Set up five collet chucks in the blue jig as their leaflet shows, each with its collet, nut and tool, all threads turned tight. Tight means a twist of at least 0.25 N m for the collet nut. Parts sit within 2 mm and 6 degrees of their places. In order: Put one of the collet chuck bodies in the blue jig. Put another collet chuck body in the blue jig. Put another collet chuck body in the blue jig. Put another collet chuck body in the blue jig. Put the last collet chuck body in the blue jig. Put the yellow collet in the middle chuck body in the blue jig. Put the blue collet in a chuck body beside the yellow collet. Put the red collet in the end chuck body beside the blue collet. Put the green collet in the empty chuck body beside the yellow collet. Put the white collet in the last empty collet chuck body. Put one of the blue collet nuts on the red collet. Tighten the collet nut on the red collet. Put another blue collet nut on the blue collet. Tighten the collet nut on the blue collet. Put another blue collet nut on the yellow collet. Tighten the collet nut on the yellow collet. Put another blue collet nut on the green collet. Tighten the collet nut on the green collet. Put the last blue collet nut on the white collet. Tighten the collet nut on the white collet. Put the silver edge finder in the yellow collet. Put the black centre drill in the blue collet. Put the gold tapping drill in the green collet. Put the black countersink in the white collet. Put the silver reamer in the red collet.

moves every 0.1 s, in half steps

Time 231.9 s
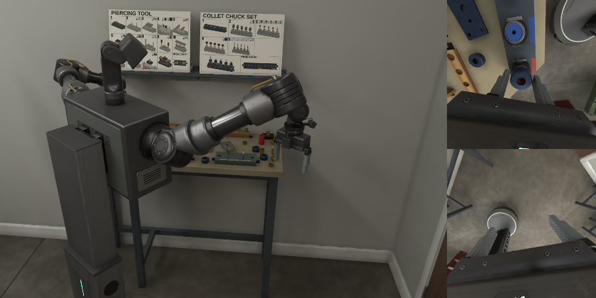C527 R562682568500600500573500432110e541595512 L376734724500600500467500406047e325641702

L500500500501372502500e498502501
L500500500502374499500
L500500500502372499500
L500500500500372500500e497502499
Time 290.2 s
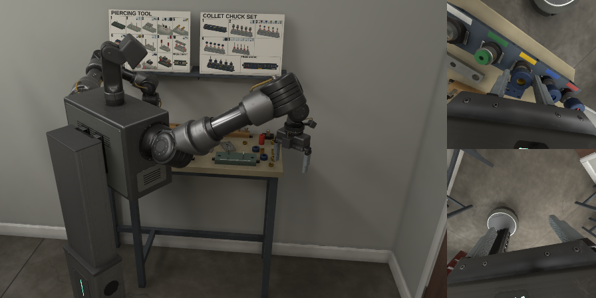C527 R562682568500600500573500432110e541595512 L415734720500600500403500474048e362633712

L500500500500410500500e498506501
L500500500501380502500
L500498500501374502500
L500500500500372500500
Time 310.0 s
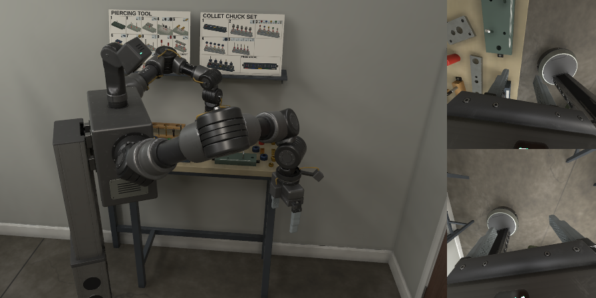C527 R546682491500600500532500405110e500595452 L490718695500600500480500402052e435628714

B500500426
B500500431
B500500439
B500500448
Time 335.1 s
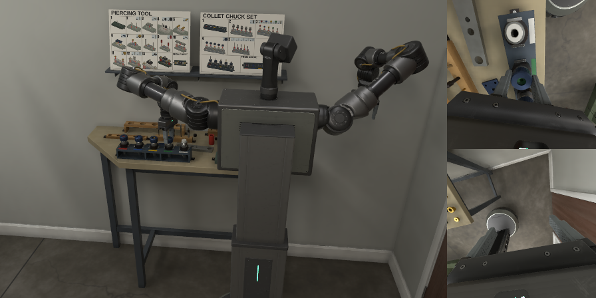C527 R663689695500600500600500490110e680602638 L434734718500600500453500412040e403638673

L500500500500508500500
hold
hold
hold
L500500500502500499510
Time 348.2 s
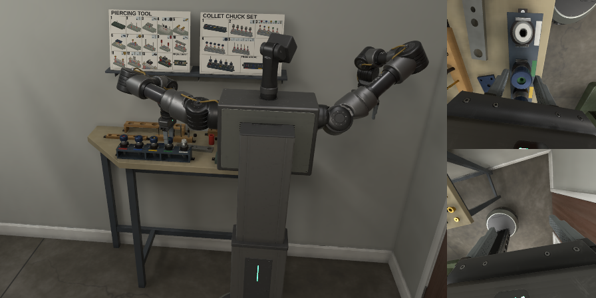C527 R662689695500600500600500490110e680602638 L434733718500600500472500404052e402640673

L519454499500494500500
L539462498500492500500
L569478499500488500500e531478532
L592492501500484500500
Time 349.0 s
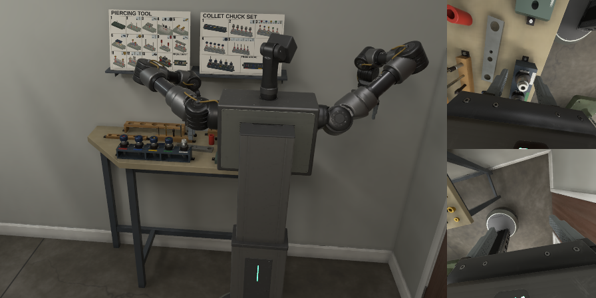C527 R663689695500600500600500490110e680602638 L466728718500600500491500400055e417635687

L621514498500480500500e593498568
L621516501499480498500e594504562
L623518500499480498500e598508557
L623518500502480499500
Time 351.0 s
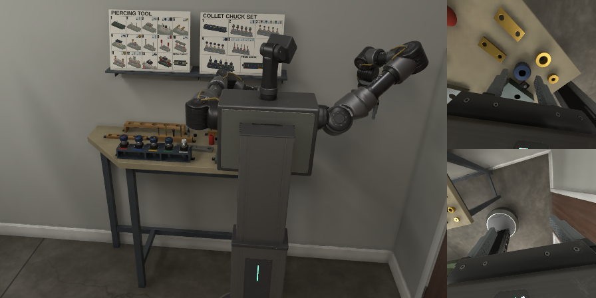C527 R662689695500600500600500490110e680602638 L556749719500600500541500409055e502653709

hold
hold
hold
L499512498
L499524496
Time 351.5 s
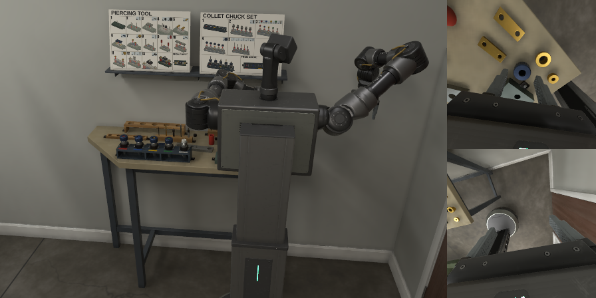C527 R663689695500600500600500490110e680602638 L556749719500600500540500409055e502653709

L499534496
L501532497
L500528500
L500524500
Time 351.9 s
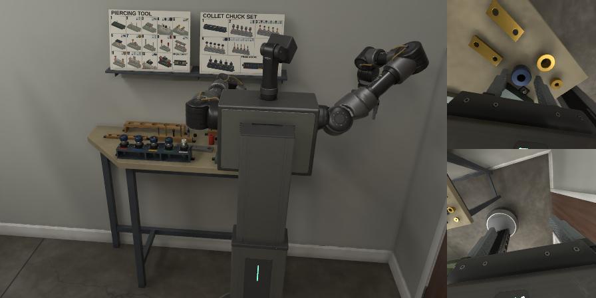C527 R663689695500600500600500490110e680602638 L556756718500600500540500409055e503658709

L500514500
hold
hold
L499500498500500500460
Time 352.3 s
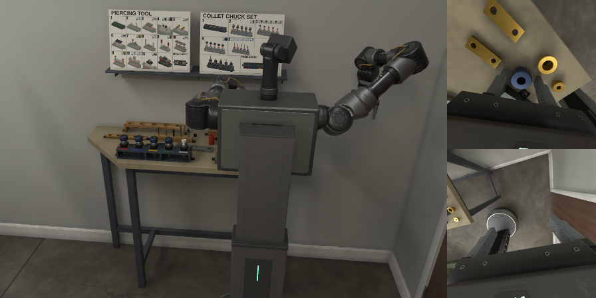C527 R663689695500600500600500490110e680602638 L556757718500600500540500409055e503659709

L500500500500500500460
L500500500500500500460
L500500500500500500490
L500500500500500500490
L500500500500500500490
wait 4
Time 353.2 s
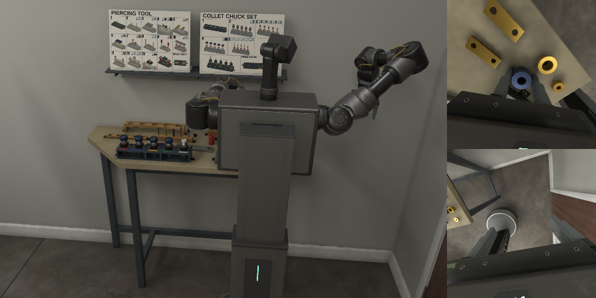C527 R663689695500600500600500490110e680602638 L556757718500600500540500409040e503659709

L499480498
L499460498500498500500
L498438501500484500500
L500430500500468500500
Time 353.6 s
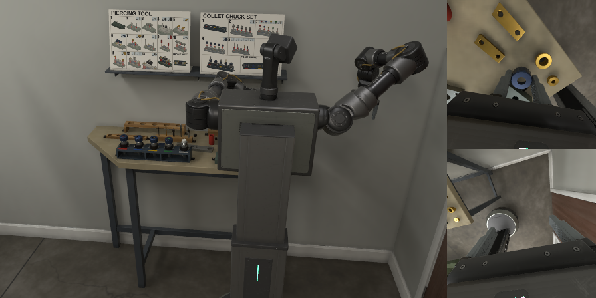C527 R663689695500600500600500490110e680602638 L556749718500600500546500411040e502655709

L493436500500454500500e483462504
L487452499500448500500e487456502
L473470499500442500500
L457480500500436500500e463472506
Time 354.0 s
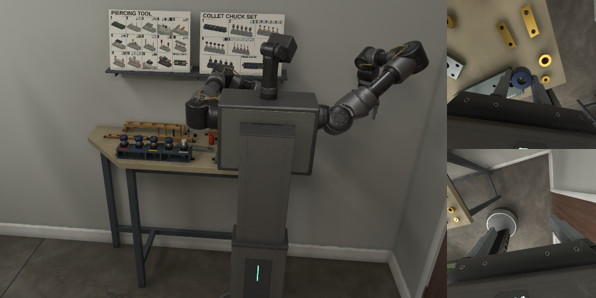C527 R663689695500600500600500490110e680602638 L553741718500600500575500433040e499648710

L435484500500422500500e439480510
L418484500500408500500e420480510
L405484498500394500500e409480508
L401484499499388498500e401482503
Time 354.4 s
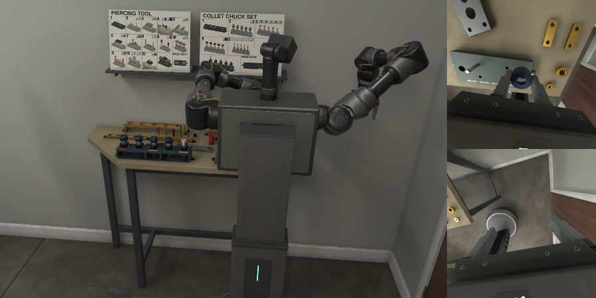C527 R663689695500600500600500490110e680602638 L537738718500600501600500491040e484644711

L400484497499386498500e401488499
L398484499498386501500e405484494
L401482499498386501500e406482489
L401484499500384500500e402488484
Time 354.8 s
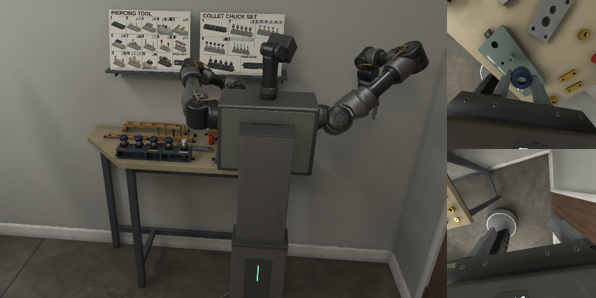C527 R663689695500600500600500490110e680602638 L517735718500600500578500563040e465640710

L400484497500386500500e406492479
L398482499500384500500e405478472
L401482499500386500500e411476468
L401484499500386500500e409488465
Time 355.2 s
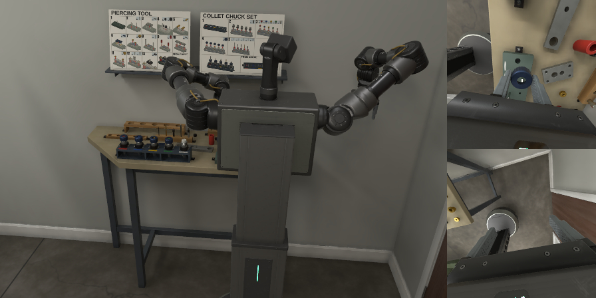C527 R662689695500600500600500490110e680602638 L498732717500600501511499599040e446637705

L401484499498386501500e408496460
L401484499499386498500e410500455
L401484499500386500500e416486450
L400484497500386500500e424482447
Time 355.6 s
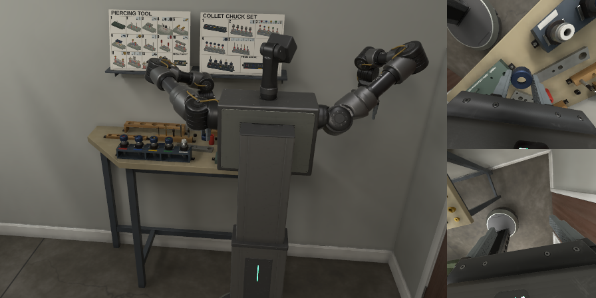C527 R662689695500600500600500490110e680602638 L478729717500600501439500579040e428636696

L400484497500386500500e427488445
L404484497500390500500e429498444
L415486499500402500500e441506451
L428490500500418500500e452506457
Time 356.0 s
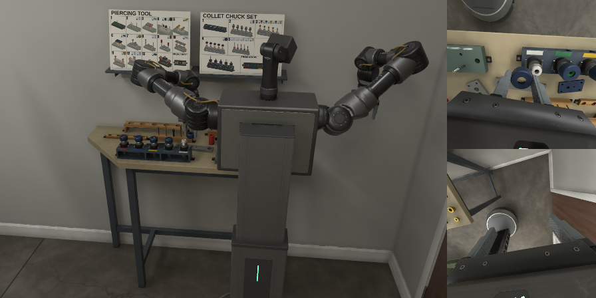C527 R662689695500600500600500490110e680602638 L460726717500600501402500520040e415635685

L447496500500436500500
L463504498500454500500
L480512499500474500500
L490520499
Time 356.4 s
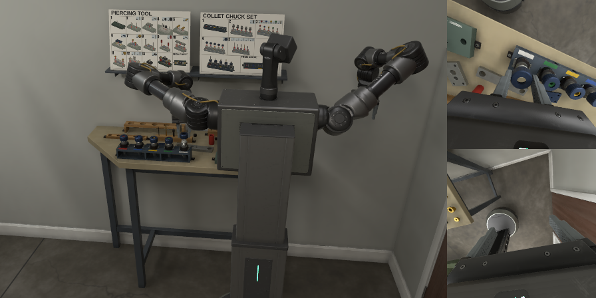C527 R662689695500600500600500490110e680602638 L453727716500600500400500492040e409637680

L497516499
hold
L500500500
hold
hold
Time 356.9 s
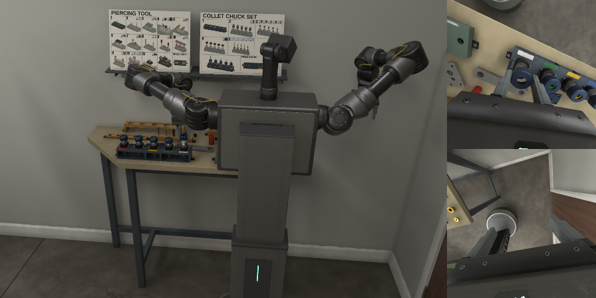C527 R662689695500600500600500490110e680602638 L453729716500600501400500493040e409638680

L501508502
L501518502498500501500
L501520502
L501516502
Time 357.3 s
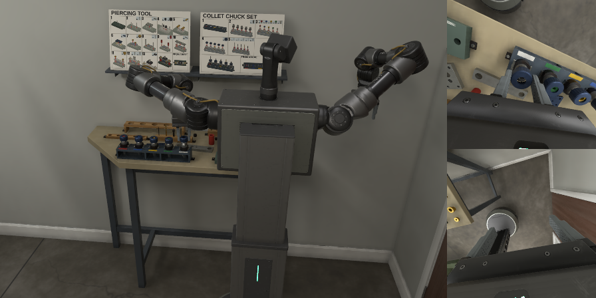C527 R662689695500600500600500490110e680602638 L453732717500600500400500493040e410640682

L500512500
L500510500
L500506500
L500502500
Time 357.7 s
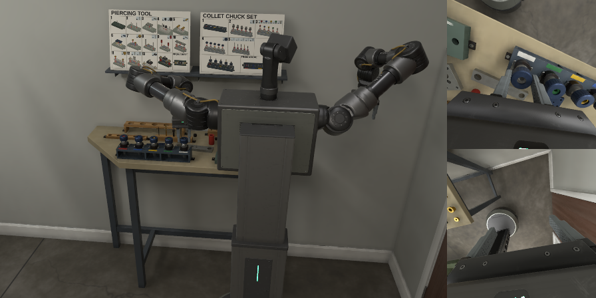C527 R663689695500600500600500490110e680602638 L453733717500600500400500493040e410641682

hold
hold
L500502500500548500500
L502502499500596500500e504490502
L502504499500624500500
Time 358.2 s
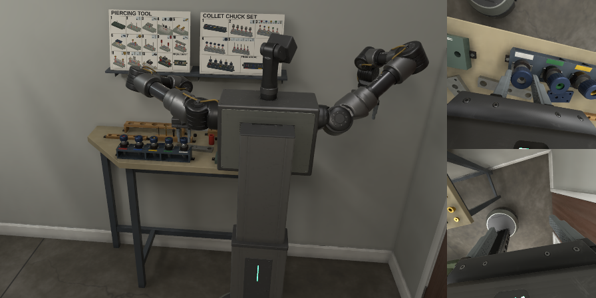C527 R663689695500600500600500490110e680602638 L453733717500600500401500511040e410640682

L502504499500626500500
L502504499500628500500e504492502
L501504497500628500500
L501504497500630500500
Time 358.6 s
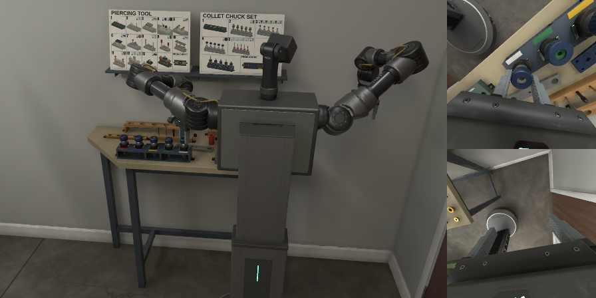C527 R662689695500600500600500490110e680602638 L454733717500600500443500582040e411638682

L501504497500628500500e503490501
L499504498500628500500
L499504498500628500500
L499504498500628500500e501510502
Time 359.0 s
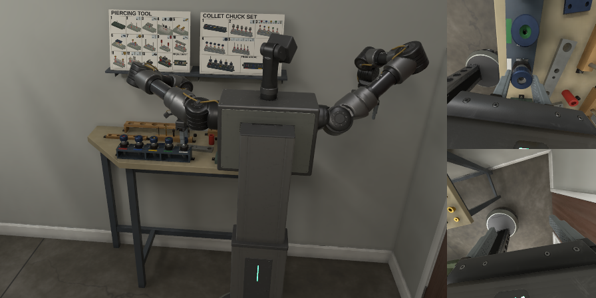C527 R663689695500600500600500490110e680602638 L454733717500600500535500594040e411637682

L499504498500628500500
L499504498500628500500
L499504498500628500500
L499504498500628500500
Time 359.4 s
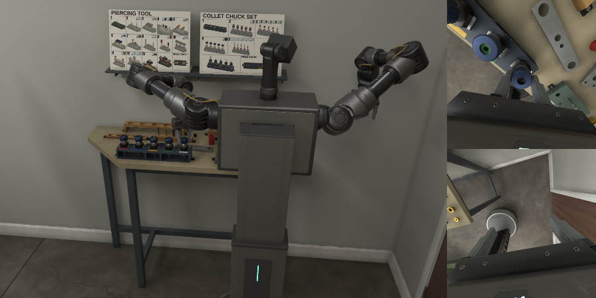C527 R663689695500600500600500490110e680602638 L454734716500600500594500535040e411638682

L499504498500628500500
L499504498500628500500
L499504498500628500500
L499504498498628501500
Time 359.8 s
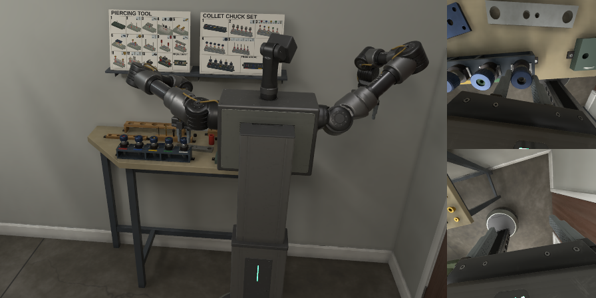C527 R663689695500600500600500490110e680602638 L453734716500600500588500452040e411637682

L499504498498628501500
L499504498500628500500
L500504500500628500500e497510499
L500504500500628500500
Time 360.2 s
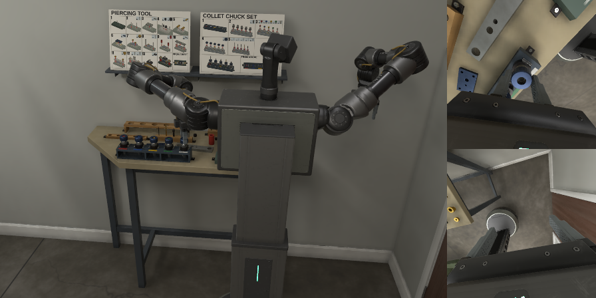C527 R663689695500600500600500490110e680602638 L453734717500600500521500402040e411637682

L500504500500630500500
L500504500500630500500
L500504500498620501510
L500504500498580501507
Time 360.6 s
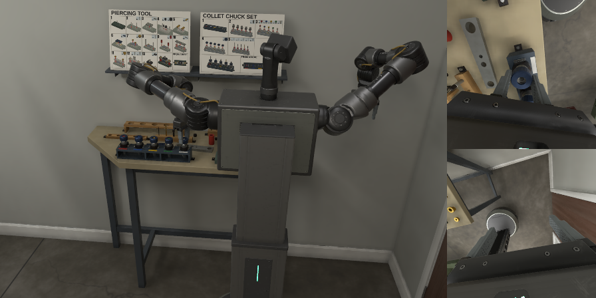C527 R663689695500600500600500490110e680602638 L453734717500600500440500420040e411637682

L501504497500530500500
L501500497500462500500e500500500
L499498498500410500500
L500498500500380500500
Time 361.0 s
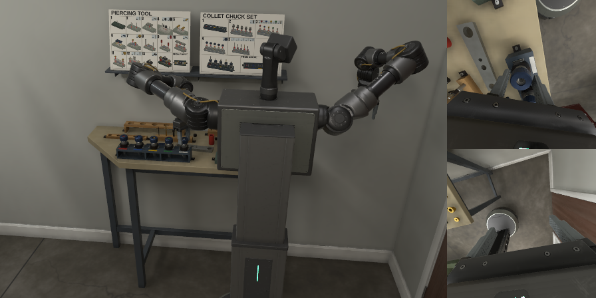C527 R662689695500600500600500490110e680602638 L453734716500600500450499413047e411638683

L500500500500372500500e496506498
L501500502500372500500
L500500500501372502500
L500500500501372502500
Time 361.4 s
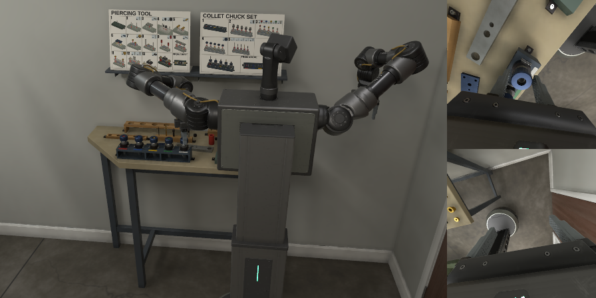C527 R663689695500600500600500490110e680602638 L453734717500600499533500406047e411639682

L500500500501372502500e497506499
L500500500500374500500
L499500498500374500500
L499500498500372500500e496508498
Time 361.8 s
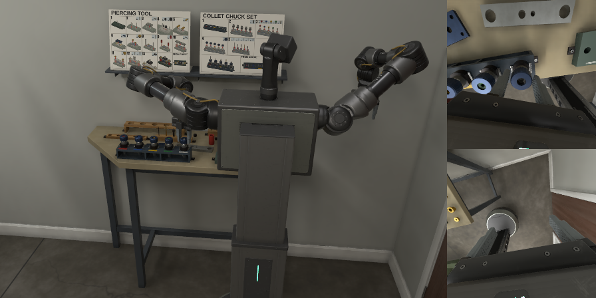C527 R663689695500600500600500490110e680602638 L453734716500600499593500463047e410641682

L500500500501372502500
L500500500501372502500
L502502499500372500500e500506500
L500500500502372499500
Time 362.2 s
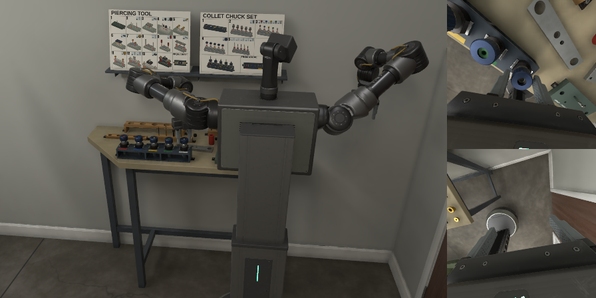C527 R663689695500600500600500490110e680602638 L453734716500600499588500547047e410643682

L500500500500374500500
L500498500501372502500e501506502
L500500500500372500500e508488504
L500500500500372500500
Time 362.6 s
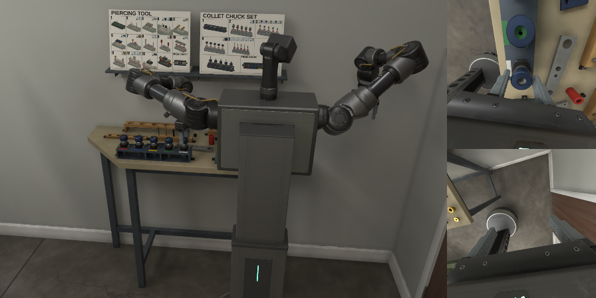C527 R662689695500600500600500490110e680602638 L453734717500600500522500597047e410643682

L500500500500374500500
L502500499500372500500e500506500
L499500498500382500460
L500500500500420500460
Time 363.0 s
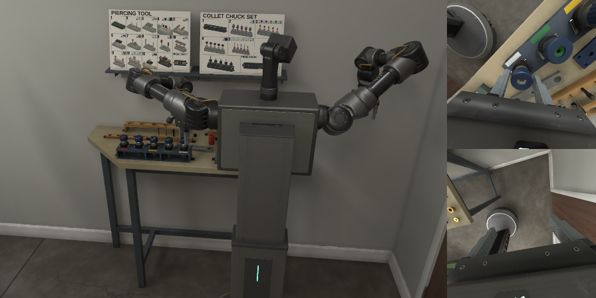C527 R663689695500600500600500490110e680602638 L454734717500600500442500582047e410643682

L500500500500472500460
L500500500500538500460
L500500500500590500500
L500500500500620500500e504490502
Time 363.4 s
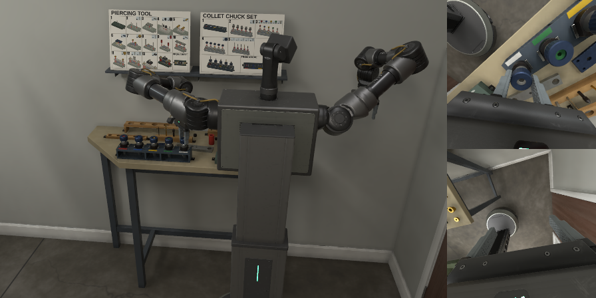C527 R662689695500600500600500490110e680602638 L453734716500600500453500588040e409643682

L502500499500626500500
L502500499500626500500
L502500499500626500500e503488501
L502500499500628500500
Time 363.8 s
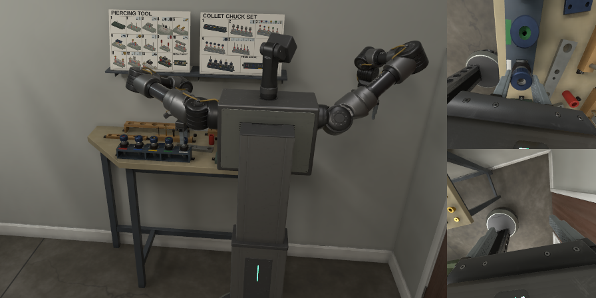C527 R662689695500600500600500490110e680602638 L453734717500600500536500593040e410641682

L502500499500628500500
L501500497500628500500
L501500497499628498500e503490501
L501500497497626499500
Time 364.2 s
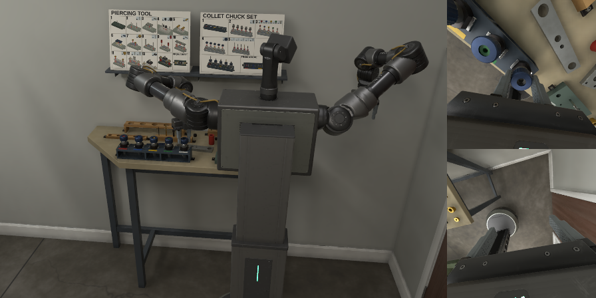C527 R662689695500600500600500490110e680602638 L453734717500600500594500534040e410640682

L501500497498628501500
L501500497500626500500
L499500498500626500500e503490501
L499500498500628500500
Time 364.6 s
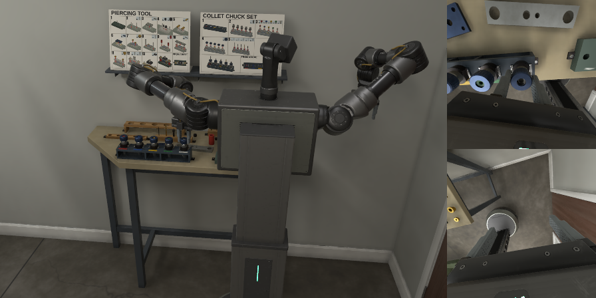C527 R663689695500600500600500490110e680602638 L454734717500600500588500452040e411638682

L499500498500630500500
L499500498500628500500e500506500
L499500498498626501500
L499500498498626501500
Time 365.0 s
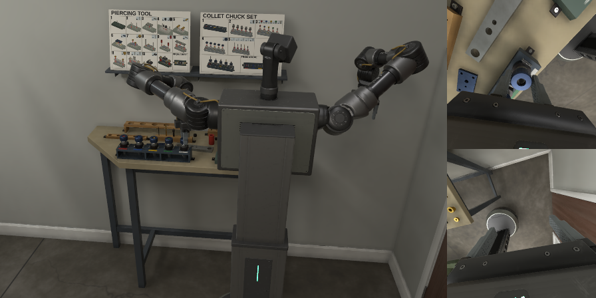C527 R663689695500600500600500490110e680602638 L454734717500600500530500405040e411638682

L499500498500628500500
L497500499500628500500
L497500499498620501500
L498500501498578501500
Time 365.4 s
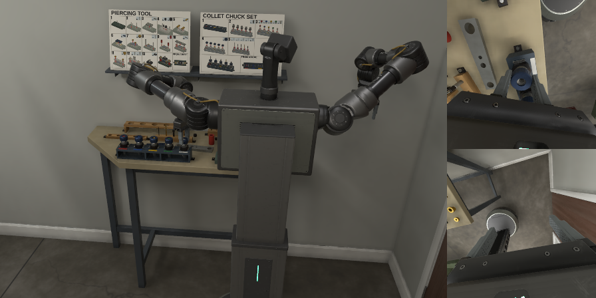C527 R663689695500600500600500490110e680602638 L454734716500600500440500420040e411638682

L498500501498536501500
hold
hold
hold
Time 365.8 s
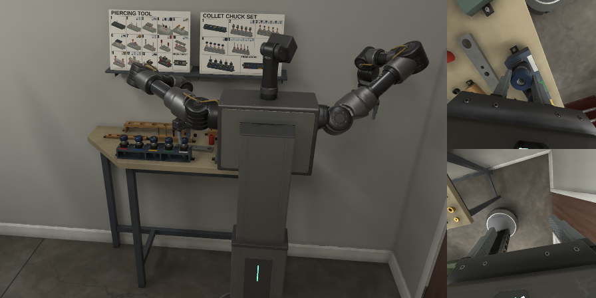C527 R663689695500600500600500490110e680602638 L454734716500600500428500430040e411637683

L498500501500500500510
L498500501500494500507e503492501
L498500501500454500500
L500500500500408500500
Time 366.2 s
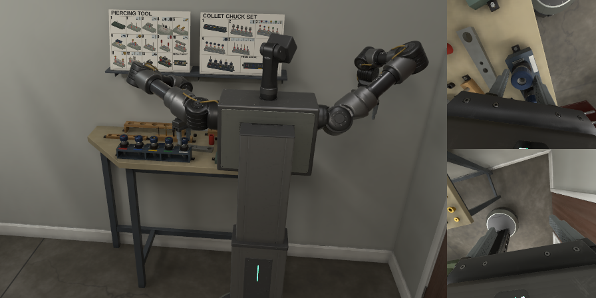C527 R662689695500600500600500490110e680602638 L453734717500600500442500418050e412637683

L501500497500380500500
L502500499501374502500e497504499
L500500500501374502500
L500500500500372500500
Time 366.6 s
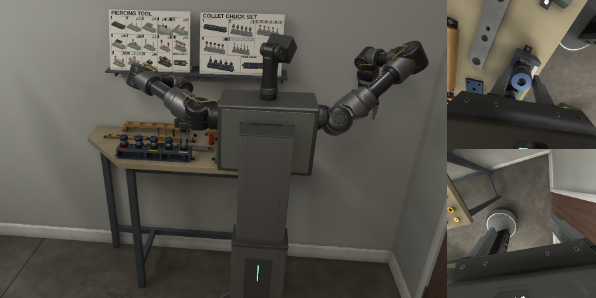C527 R662689695500600500600500490110e680602638 L453735717500600500512500401047e411638682

L500500500500372500500
L499500498500372500500
L500498500500372500500e496504498
L500500500500372500500
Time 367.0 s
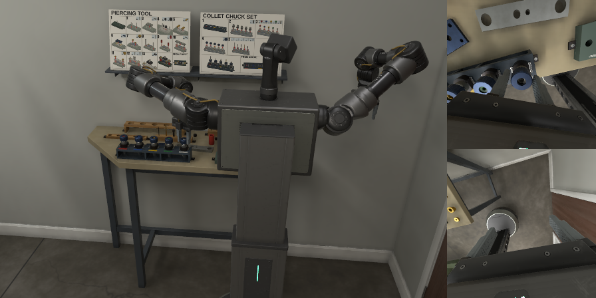C527 R662689695500600500600500490110e680602638 L453734717500600500589500454047e410641682

L500500500500374500500
L500500500500374500500e496504498
L500500500500372500500
L500500500501372502500
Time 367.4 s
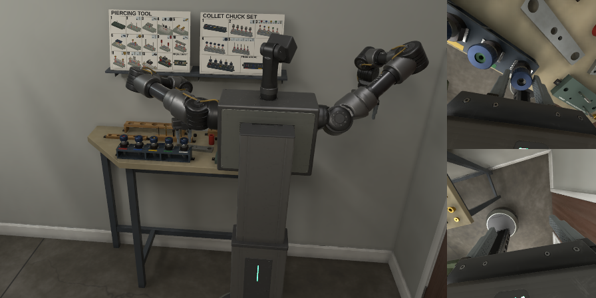C527 R663689695500600500600500490110e680602638 L453734717500600500596500527047e410642682

L501500497501374502500
L502500499500374500500
L500500500500372500500e500502500
L500500500500372500500
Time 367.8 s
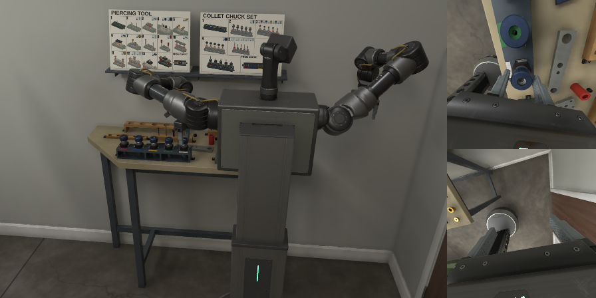C527 R662689695500600500600500490110e680602638 L453735716500600500533500595047e409644682

L500500500500374500500e504488502
L500500500500374500500
L500498500500372500500e504494502
L500500500500380500460
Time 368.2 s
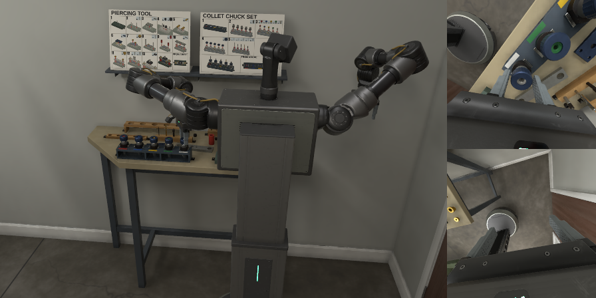C527 R663689695500600500600500490110e680602638 L453734716500600500451500587047e410643682

L500500500500418500460
L500500500500470500460
L500500500500540500500
L500500500500592500490
